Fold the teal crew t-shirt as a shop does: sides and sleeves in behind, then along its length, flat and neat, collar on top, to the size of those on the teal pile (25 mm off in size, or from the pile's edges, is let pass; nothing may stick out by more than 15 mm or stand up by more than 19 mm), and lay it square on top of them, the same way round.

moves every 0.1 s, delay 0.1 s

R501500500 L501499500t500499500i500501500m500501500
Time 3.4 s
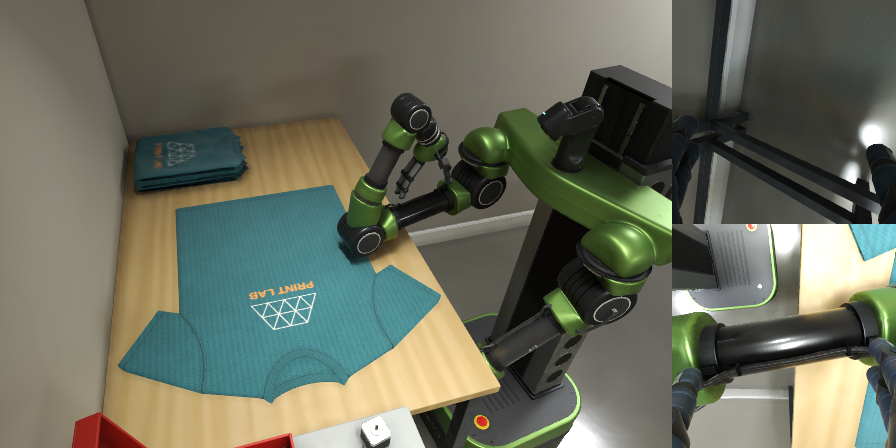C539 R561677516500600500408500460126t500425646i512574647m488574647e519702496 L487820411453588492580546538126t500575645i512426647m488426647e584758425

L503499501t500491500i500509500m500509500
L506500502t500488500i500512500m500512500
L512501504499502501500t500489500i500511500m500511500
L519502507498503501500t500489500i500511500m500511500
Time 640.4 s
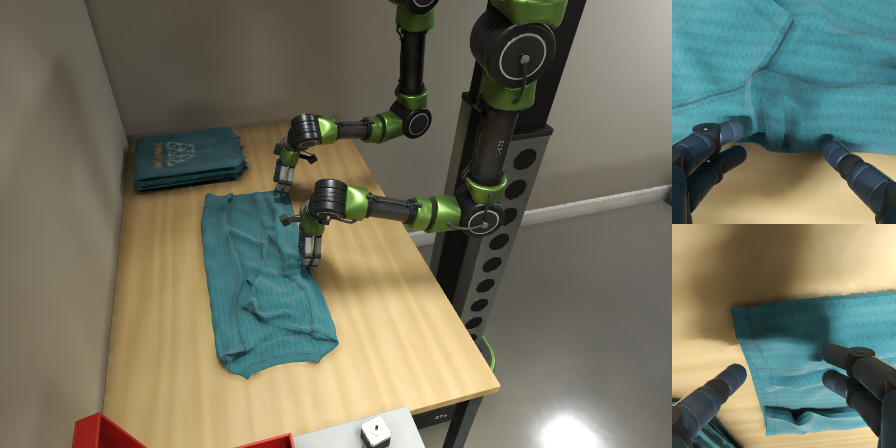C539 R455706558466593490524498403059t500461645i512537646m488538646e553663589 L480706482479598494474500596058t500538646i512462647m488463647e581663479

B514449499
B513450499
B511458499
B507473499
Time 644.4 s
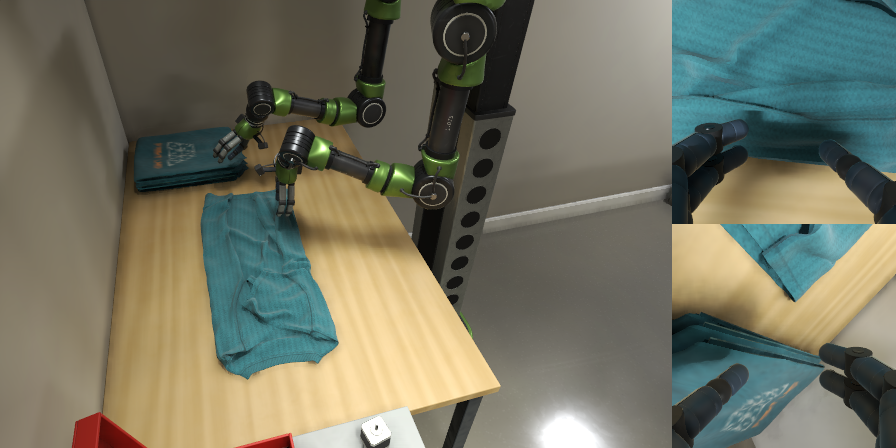C539 R414690568434572479468447421055t500463645i512536647m488535646e522663600 L463698521482598494471501596055t500537645i512464646m488464647e561663499

R484500491486514497500 L498499513501500499500
R484500491486514496500 L498500513
R484500492486514496500 L498500513
R485500492486514496500 L498500514501499500500
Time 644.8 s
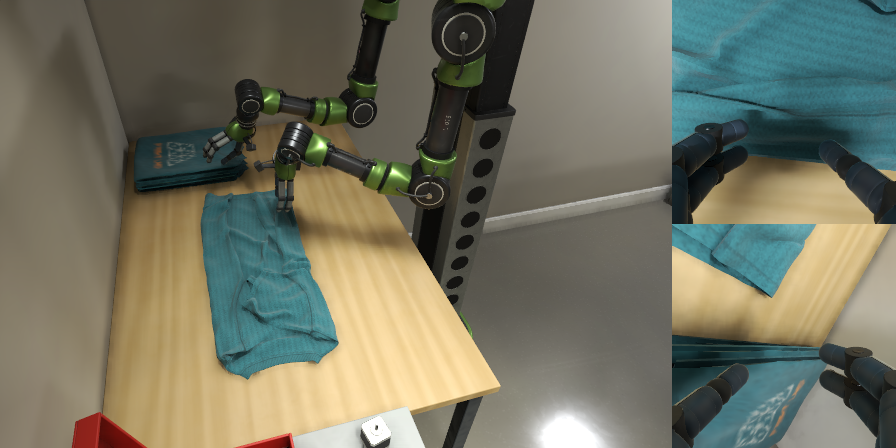C539 R408691565433571479453437438055t500463645i512536647m488535646e514662598 L462698526483598494471501596055t500537645i512464646m488464647e559663499

R487500492486514497500 L498499513501499499500
R488501492486514497500 L498499513
R490500493486514497500 L498499513
R492501493486514496500 L498499513
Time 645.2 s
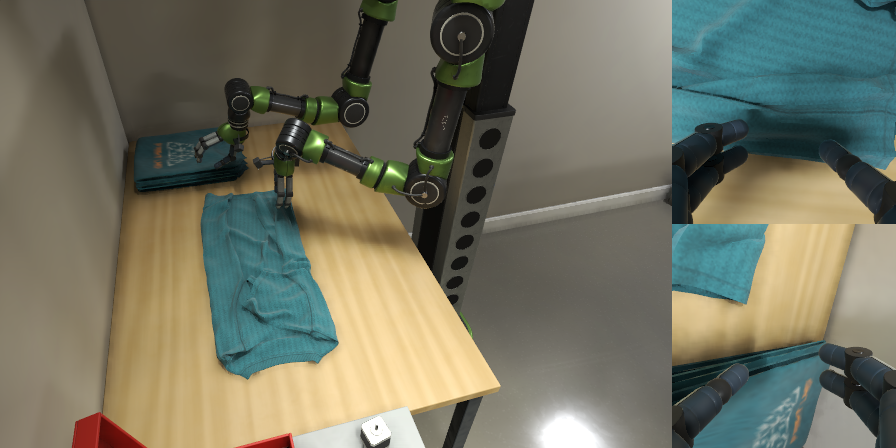C539 R403691562432570478442431457055t500463645i512536647m488535646e510661597 L461698530484599495471500596055t500537645i512464646m488464647e558663500

R495500494487514496500 L498499514500499499500
R498501495487514495500 L498500513
R501501496488515494500 L498500513
R502501496489515492500 L498500513501500499500
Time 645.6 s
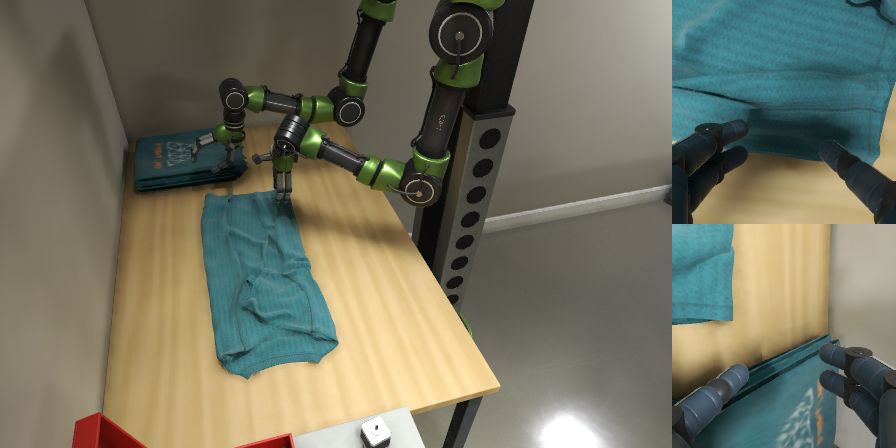C539 R401692560432570479433429479055t500463645i512536647m488535646e507660596 L460698534485599495470501595055t500537645i512464646m488464647e555663501

R503501495489516491500 L498500513
R503502494490516490500 L498500514501500499500
R504503493490516490500 L498501514
R504503492490516490500 L497501513501500499500
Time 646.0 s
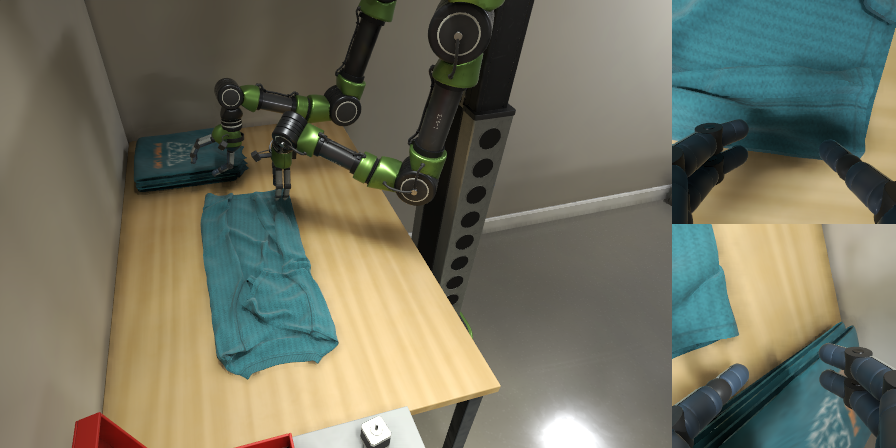C539 R402693558437576483422437505055t500463645i512536647m488535646e504659595 L459698540487599495470500595055t500537645i512464646m488464647e552662502

R505503492489516490500 L497501513
R505503492489516490500 L498501513500500499500
R505504493490516490500 L498502512500500499500
R505504492490516490500 L498501512500500499500
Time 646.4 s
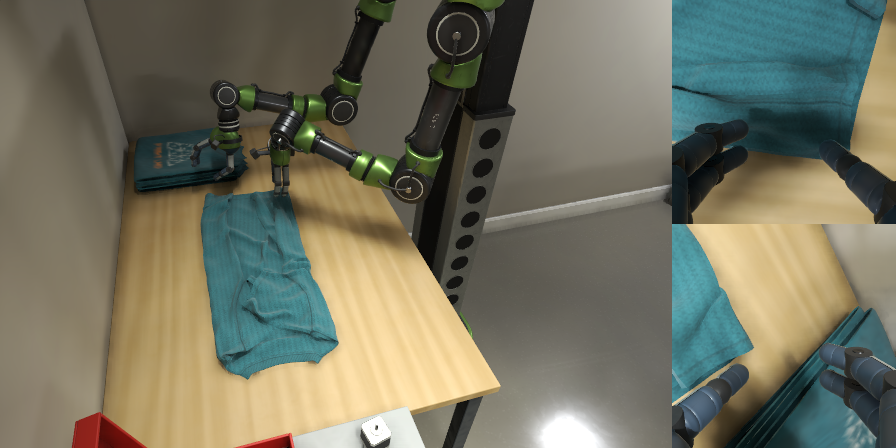C539 R404694556444581485419449529055t500463645i512536647m488535646e501658595 L457699544488599496470501595055t500537645i512464646m488464647e550662503

R505504493490516490500 L498501511501500499500
R505504493490516490500 L498502510501500499500
R504503493491516490500 L498502509501500499500
R504503493493516490500 L498502509
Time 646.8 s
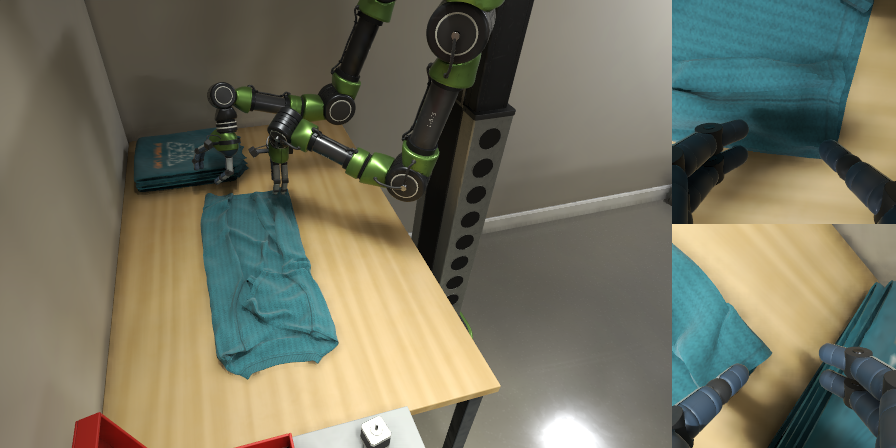C539 R405696553452586486421464550055t500463645i512536647m488535646e500657595 L456700548490599496470500595055t500537645i512464646m488464647e547662505

R504503493495517489500 L499501509500500499500
R505504494497517489500 L499501508500500499500
R505503494498517489500 L499501508501500498500
R505504494498517488500 L499502507
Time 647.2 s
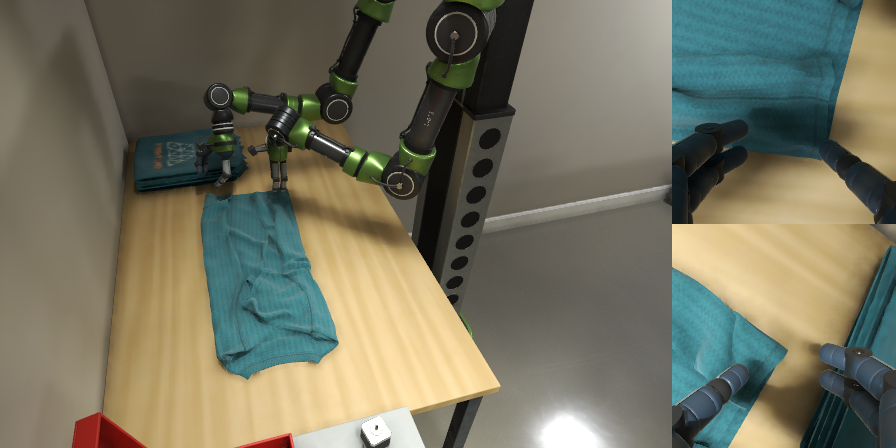C539 R407698551461592491430477567055t500463645i512536647m488535646e497657594 L455700551491600497470500595055t500537645i512464646m488464647e545661506

R504504494498517488500 L499502507
R505504495498517488500 L499502507500500499500
R505504495498517488500 L499502507
R505504496498517488500 L499502506501500499500
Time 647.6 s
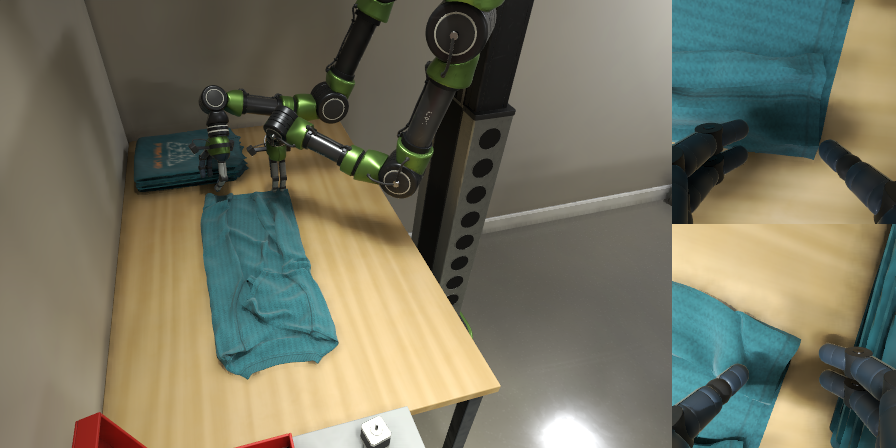C539 R408699550473596496441487580055t500463645i512536647m488535646e495655593 L455701553493600497470500595055t500537645i512464646m488464647e544661507

R505504496498517488500 L499502506501500499500
R505504496499517488500 L499502505
R505504496499518489500 L499502505500500499500
R505505496499517489500 L500502504500500499500
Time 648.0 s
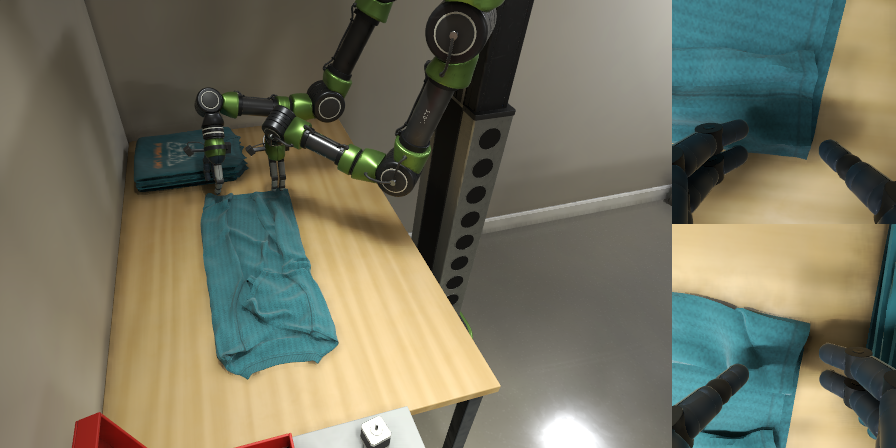C539 R410701548487599498458496591055t500463645i512536647m488535646e492654592 L454702556494600498470500595055t500537645i512464646m488464647e542660507

R504503497499511493500
R503501499499505496500
hold
hold
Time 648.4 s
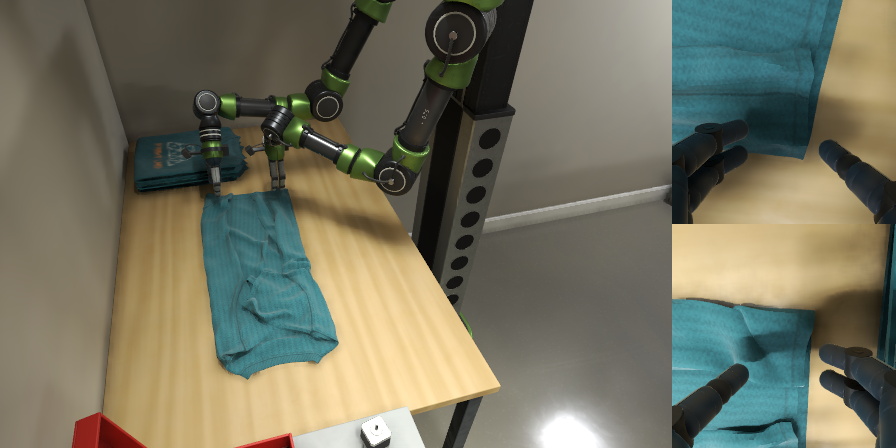C539 R411703547495600499470500595055t500463645i512536647m488535646e491653591 L454703557495600498470500595055t500537645i512464646m488464647e541660508

hold
R501501500 L501501500
R500503499 L500504500500500499500
R500508499499500499500 L500508500500500498500
R500511499499500498500 L500511500499500498500
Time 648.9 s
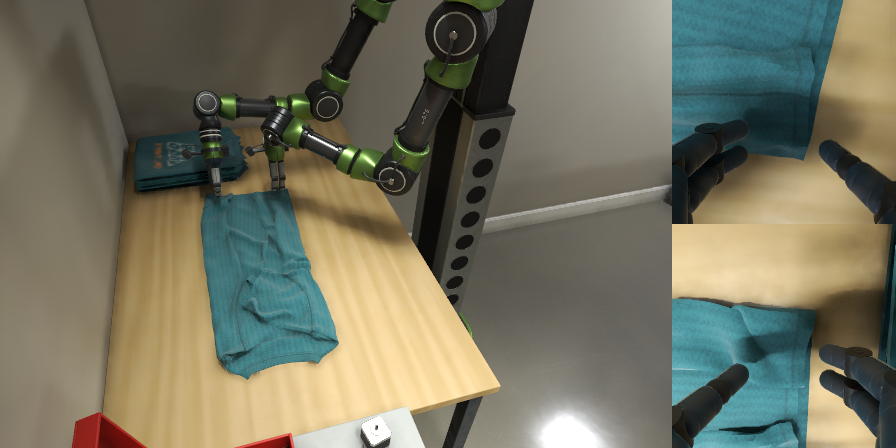C539 R411704547496600498470501595055t500463645i512536647m488535646e490653591 L454704557496600498470501595055t500537645i512464646m488464647e541660508

R500514500498500497500 L500514500499500497500
R500515500 L500515500499501497500
R500515499498500498500 L499515500499500497500
R501514499499500498500 L499514500499500498500
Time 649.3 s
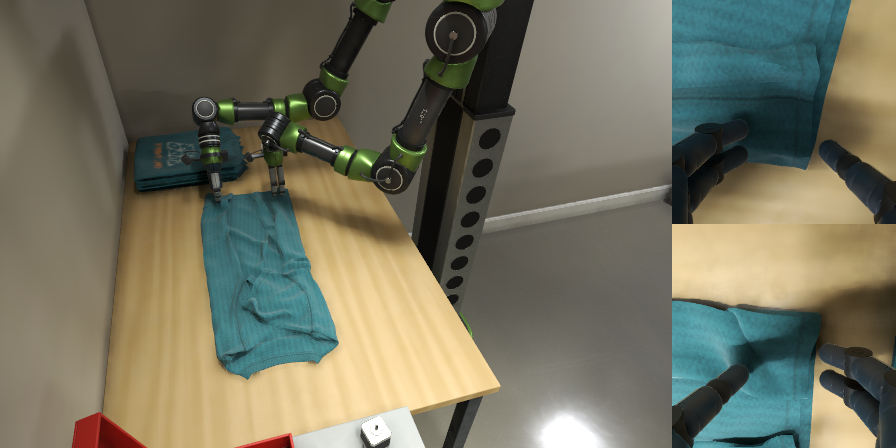C539 R411709547499600496470503595055t500463645i512536647m488535646e489653592 L454709557499600497470503595055t500537645i512464646m488464647e539660509

R501511499499500498500 L500511500499500498500
R501507500 L501507500
L501503500
hold
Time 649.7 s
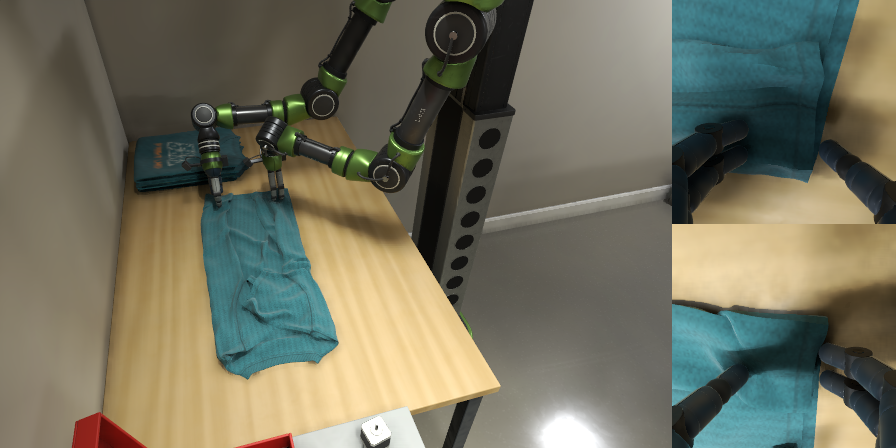C539 R411713547501600495470505595055t500463645i512536647m488535646e488652591 L453713557502600495470505595055t500537645i512464646m488464647e538659509

hold
hold
R501500499 L501500499
R501501499 L501502499
R501502499 L501503499
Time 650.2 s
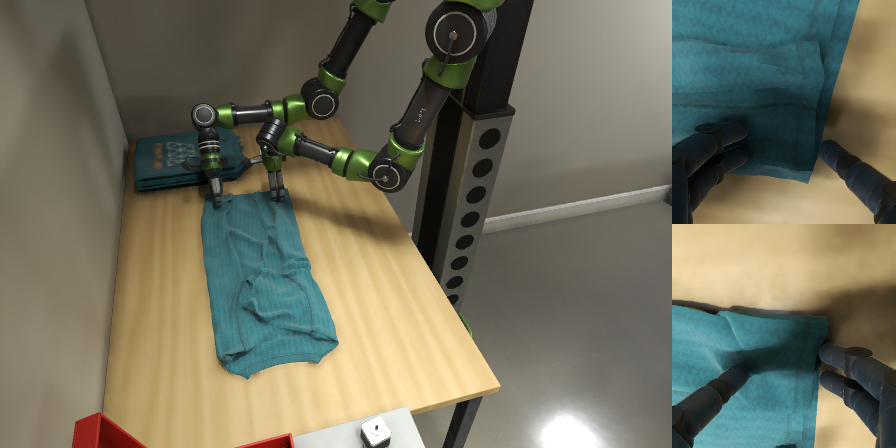C539 R411713547501600495470505595055t500463645i512536647m488535646e488652591 L453713557502600495470505595055t500537645i512464646m488464647e538659509

R501502500 L501504500
R501502500 L501503500
R501502500 L501503500
R501502500 L501503500
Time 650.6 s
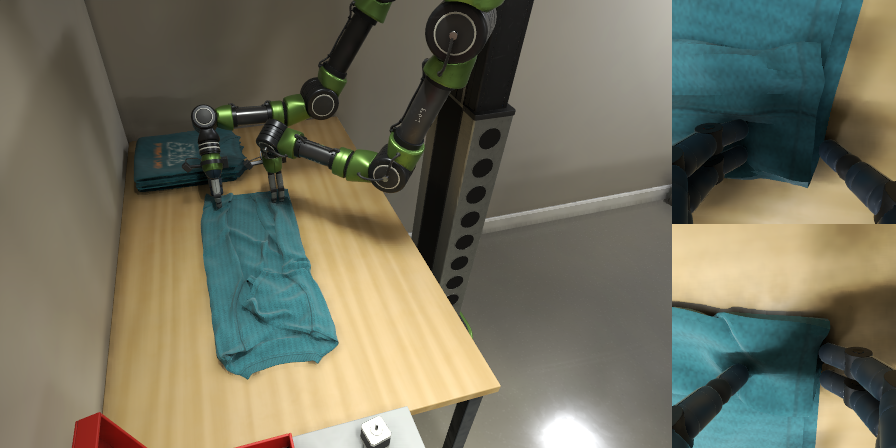C539 R411714547501600495470505595055t500463645i512536647m488535646e488652591 L453714557502600495470505595055t500537645i512464646m488464647e538659509

R501503499 L501504499m500501500
R501503499 L502504499
R501503499 L502503499i500501500
R501503500
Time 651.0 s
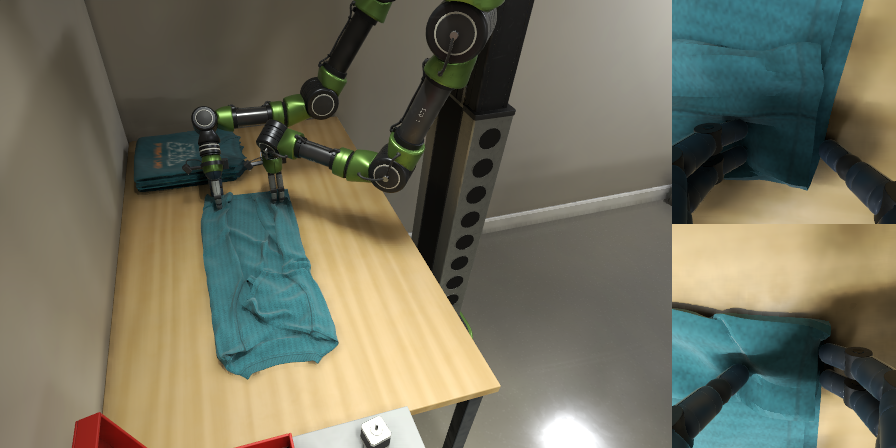C539 R411715547501600495470505595055t500463645i512536647m488535646e487652591 L453715557501600495470505595055t500537645i512464646m488464647e538659509

hold
Li500501501
Rm500501501
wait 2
R501502499t500505500i500495500m500496500 Lt500495500i500505500m500505500
R501502498
R502502497m500495500 Li500505500
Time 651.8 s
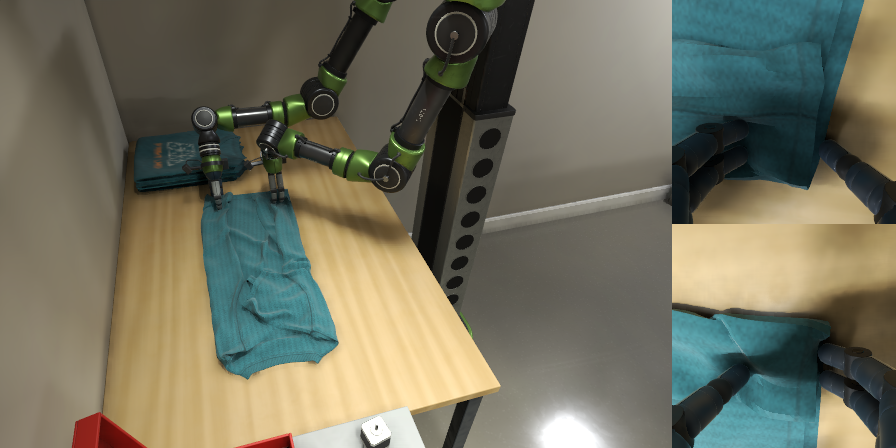C539 R411715547501600496470504595050t500466645i512533646m488534646e487651591 L453715557501600495470505595051t500534645i512466647m488466647e538659509

Rt500505500i500495500 L501502500t500495500i500505500m500505500
R503502497t500505500i500495500m500496500 Lt500495500i500505500m500505500
Rm500496500 Lt500495500i500505500m500505500
R502502497t500505500i500495500m500496500 Lt500495500i500505500m500505500
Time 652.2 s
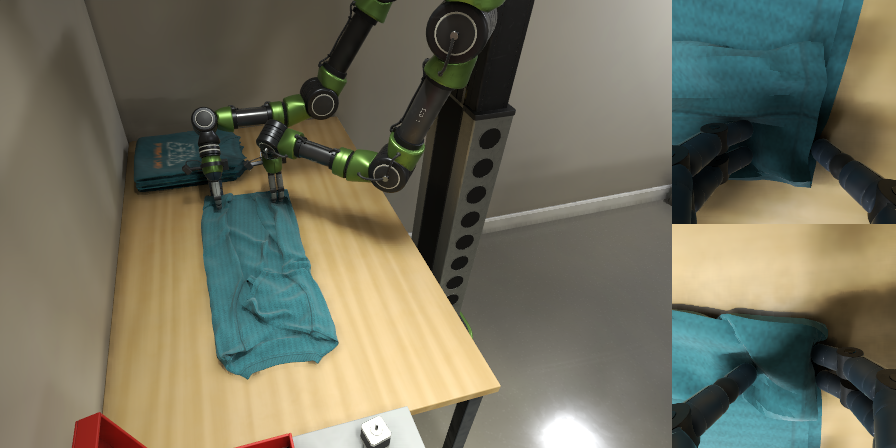C539 R411715546501600495470505595043t500470645i512529646m488532646e487652591 L453715557501600495470505595044t500530645i512468647m488469647e538659509

R502502497i500495500m500496500 Lt500495500i500505500m500505500
R502502497t500504500m500496500 L502503500t500495500i500505500m500505500
R502502498t500504500i500496500m500496500 Lt500495500i500505500m500505500
R502502498t500504500i500496500m500496500 L502502500t500495500i500505500m500505500
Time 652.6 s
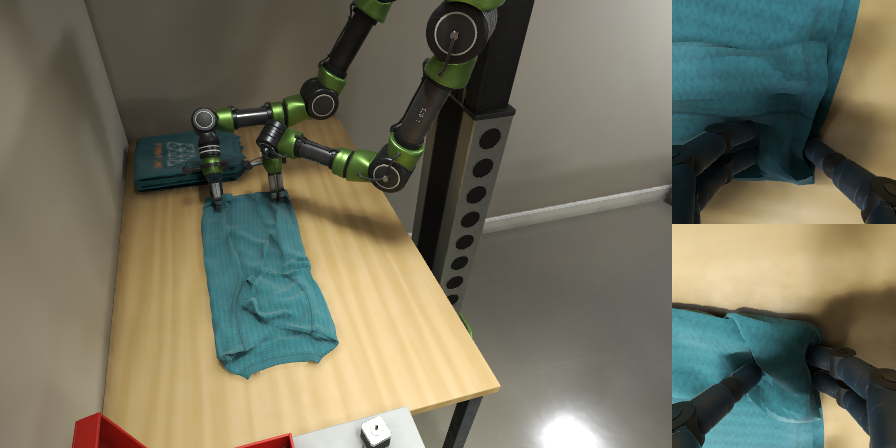C539 R411715545501600495470505595035t500474645i512524646m488529646e487651590 L453715557501600495470505595035t500524645i512471647m488472647e537659510

R502503498t500504500i500496500m500496500 Lt500495500i500505500m500505500
R502502498t500504500i500496500m500496500 Lt500495500i500505500m500505500
R503502498t500504500i500496500m500496500 L501503500t500495500i500505500m500505500
R503503498t500504500i500495500m500496500 Lt500495500i500505500m500505500
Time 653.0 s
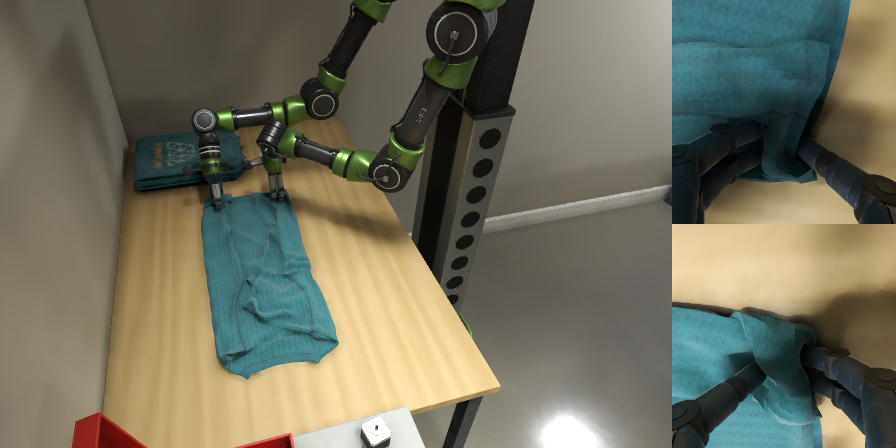C539 R411715544501600495470505595027t500478645i512520646m488524646e487651590 L453715557501600495470505595026t500519646i512475647m488476647e538659509

R502503498t500504500i500495500m500496500 Lt500495500i500505500m500505500
R502502498t500504501i500495500m500496501 L501502500t500495500i500505500m500505500
R502502498i500495500m500496501 Lt500495500i500505500m500505500
R502503498t500504500i500495500m500496500 Lt500494500i500505500m500505500
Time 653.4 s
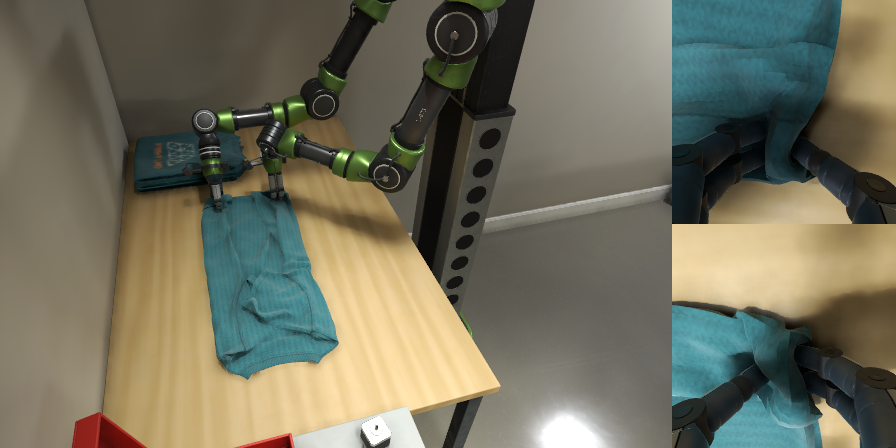C539 R412715543501600495470505595019t500482645i512515647m488520647e487651590 L453715556501600495470505595017t500513646i512478647m488479647e538659509

R502503498t500505500i500494500m500494500 L501503500t500494500i500505500m500505500
Rt500505500i500494500m500494500 Lt500494500i500506500m500505500
R502503499t500499500i500494499m500495500 Lt500494500m500506500
Rt500499500i500493499m500494500 Lt500493499i500501499
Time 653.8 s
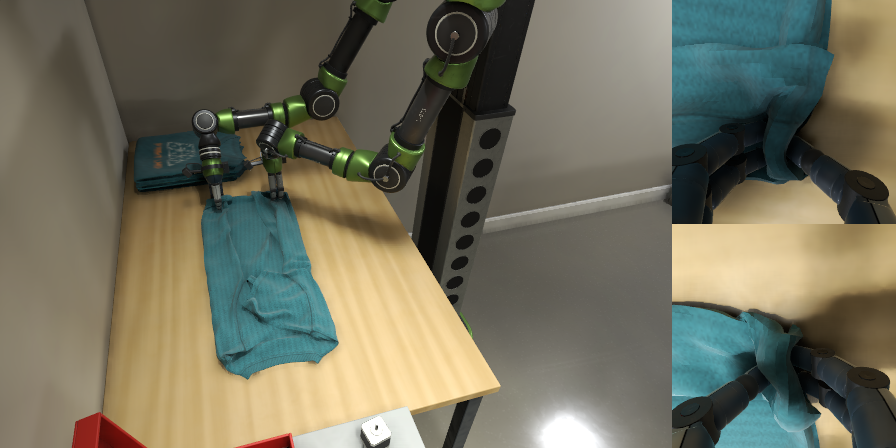C539 R412715542501600495470505595010t500486645i512510647m488515647e487651590 L453714556501600495470505595009t500508647i512480647m488482647e538659509

Ri500493499m500494499 L501502501m500506500
Ri500493499m500494499 Lt500486493i500512496m500511496
Ri500493499m500494499 Lt500476484i500522492m500521491
R502502500i500493499m500494500 Lt500468476i500529487m500528486
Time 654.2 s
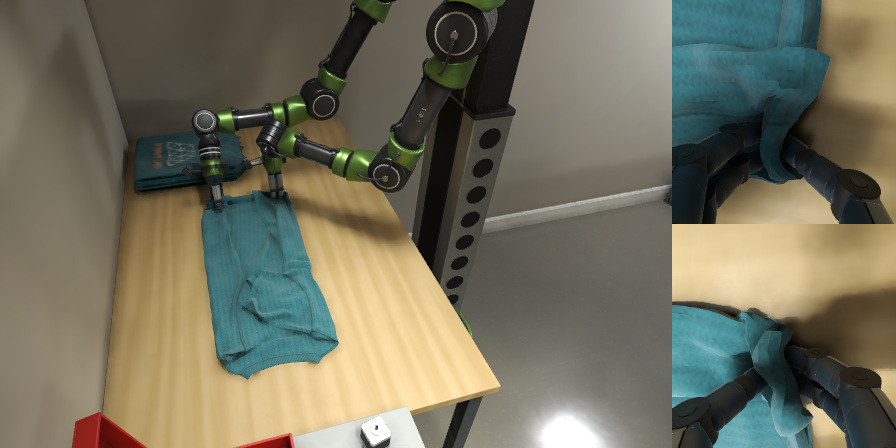C539 R412715542501600495470505595007t500484645i512506648m488510647e488652590 L453715557502600495470505595002t500503645i512483646m488485647e537659510

Ri500497499m500494500 Li500527488
Rm500493499 Lm500526487
Rt500501500m500492499
Ri500496498m500496498
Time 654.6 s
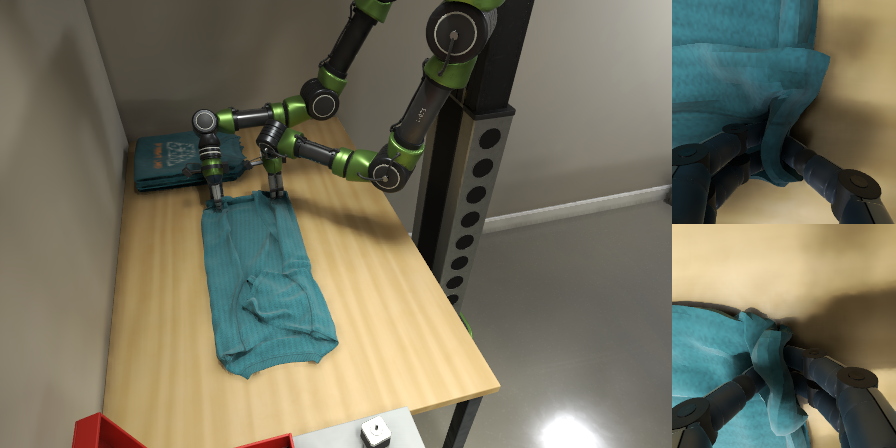C539 R412715542501600495470505595007t500483646i512506648m488507648e488652590 L453715557501600495470505595001t500503645i512483646m488485646e537659510

Rt500514495i500486494m500488494 Lt500470478
R502503500t500526487i500477488m500479488 L502502499
Rt500533480i500471483m500473484
Rm500473484
hold
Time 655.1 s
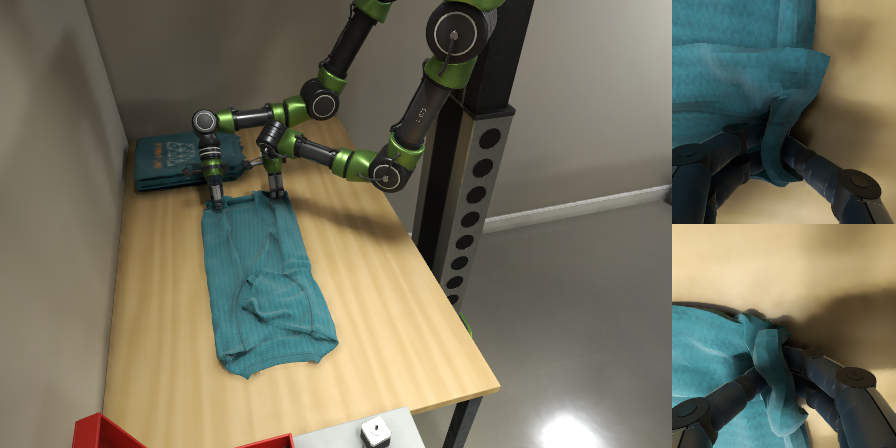C539 R412715542501600495470505595002t500485644i512504647m488506647e488652590 L453715557501600495470505595001t500503645i512483646m488486646e538659509

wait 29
R502501500 L501501500
R502496500e499493500 L501496500e499494500
R502488500e498485500 L501488500e499485500
R501478500e498477500 L502478500e499478500
R501472500e498474500 L502472500e499475500
